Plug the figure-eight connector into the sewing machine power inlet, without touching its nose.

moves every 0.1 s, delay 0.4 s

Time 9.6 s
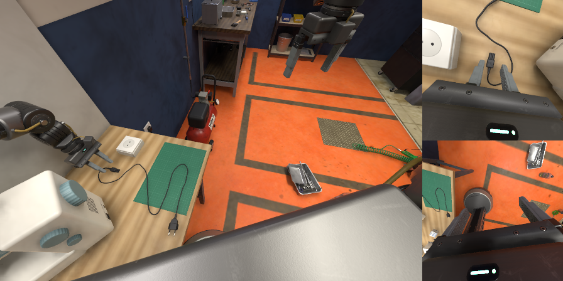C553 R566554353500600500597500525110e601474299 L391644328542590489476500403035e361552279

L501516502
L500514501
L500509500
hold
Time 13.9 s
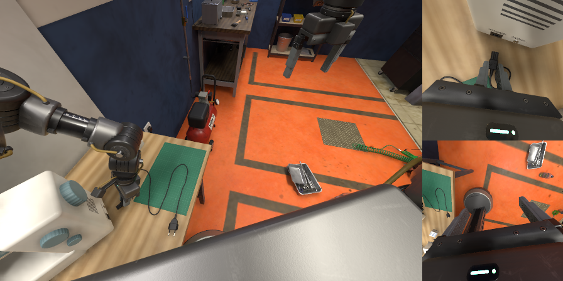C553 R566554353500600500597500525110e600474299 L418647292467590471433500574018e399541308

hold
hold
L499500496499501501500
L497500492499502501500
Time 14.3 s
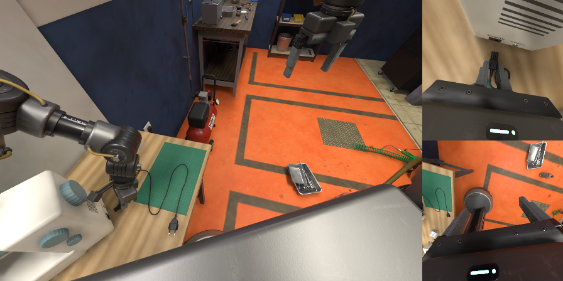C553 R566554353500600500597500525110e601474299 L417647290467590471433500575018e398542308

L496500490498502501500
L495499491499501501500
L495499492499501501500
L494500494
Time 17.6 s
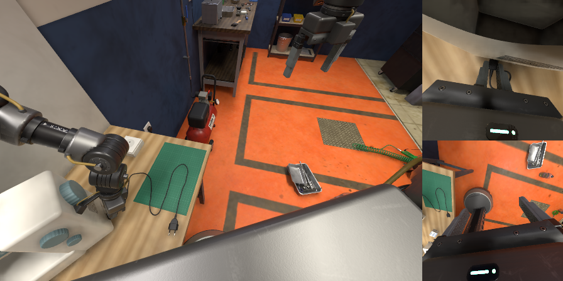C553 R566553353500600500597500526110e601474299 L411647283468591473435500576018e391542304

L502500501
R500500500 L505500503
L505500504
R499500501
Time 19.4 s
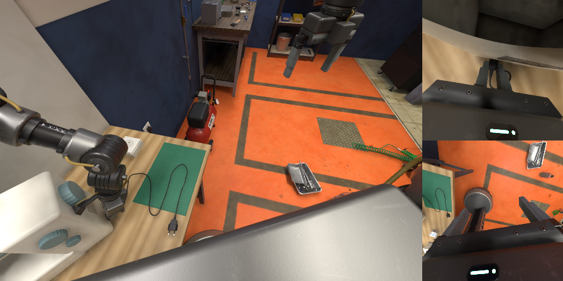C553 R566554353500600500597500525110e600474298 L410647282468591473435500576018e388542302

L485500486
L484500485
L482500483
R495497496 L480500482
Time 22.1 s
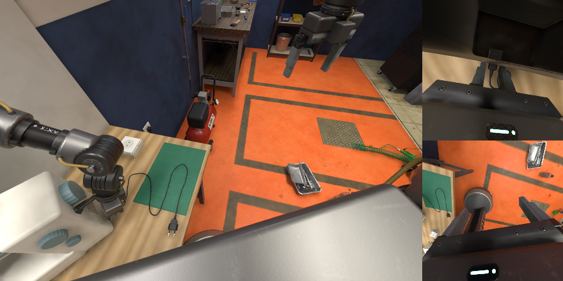C553 R566554353500600500597500525110e600474298 L411647282471593475435500576042e386542302

L502492502
L505484505
L510473509
L514465511e513465502
L517462513
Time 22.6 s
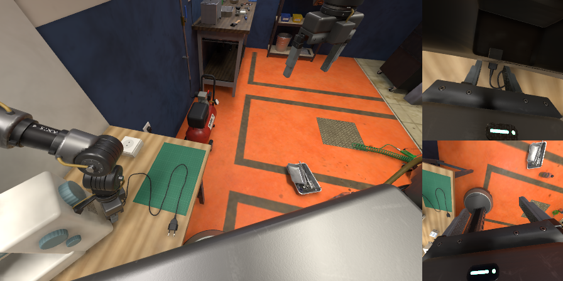C553 R566554353500600500597500525110e601474299 L411647282471593476435500576046e386541301

L517464514
L514472512
L509481509
L505490505
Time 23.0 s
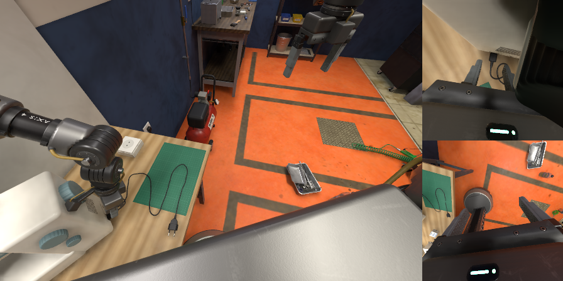C553 R566554353500600500597500525110e601474299 L415636286471593476435499576046e391529302

hold
hold
hold
hold
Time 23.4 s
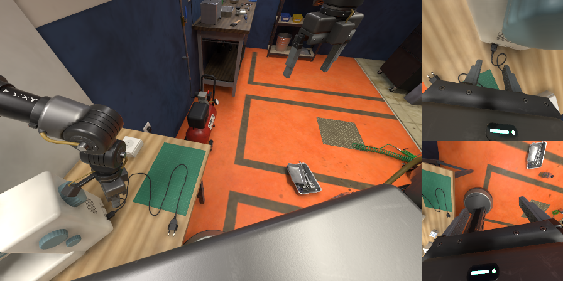C553 R566554353500600500597500525110e600474299 L420625290471593476435500576046e394521302

hold
hold
hold
hold
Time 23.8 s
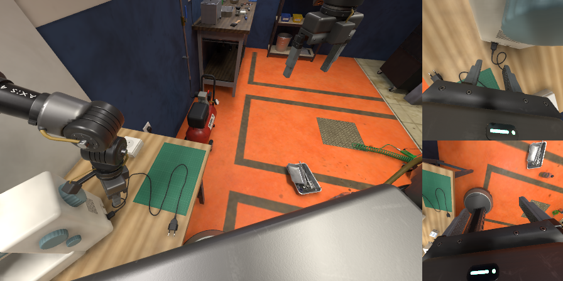C553 R566554353500600500597500525110e600474299 L420625290471593476435500576046e394521302

hold
hold
hold
hold
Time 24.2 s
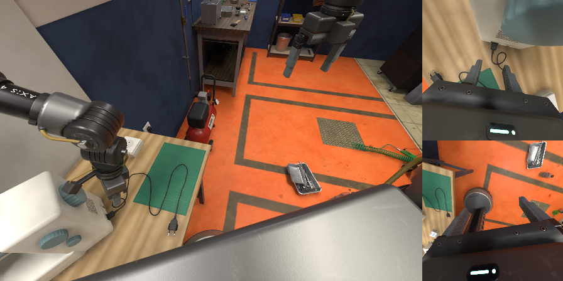C553 R566554353500600500597500525110e600474299 L420625290471593476435500576046e394521302

done
